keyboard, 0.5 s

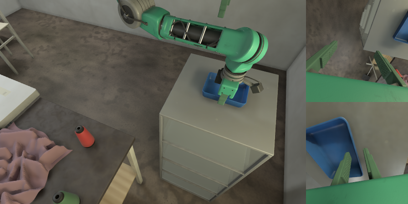R 239 528 416, 4 100 8, -42 9 -90, 33. L 278 350 747, 0 100 0, -42 0 -91, 104. Camera 728, -3 79 61, 100 3 0

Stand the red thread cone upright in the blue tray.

R> r16 s1 x1
